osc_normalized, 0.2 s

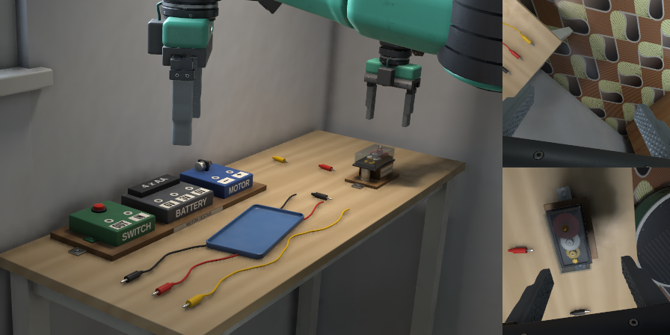R 263 -504 152, 0 0 -100, -83 55 -1, 75. L 632 284 334, 0 0 -100, 0 100 0, 110. Base. Camera 554 1164 572, 0 -95 -31, -100 -2 5

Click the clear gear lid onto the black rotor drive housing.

[-0.096, 0.118, 0.161, 0.000, 0.000, 0.000, -0.36, 0.000, 0.000, 0.000, 0.000, 0.000, 0.000, -1.00, 0.000, 0.000, 0.000]
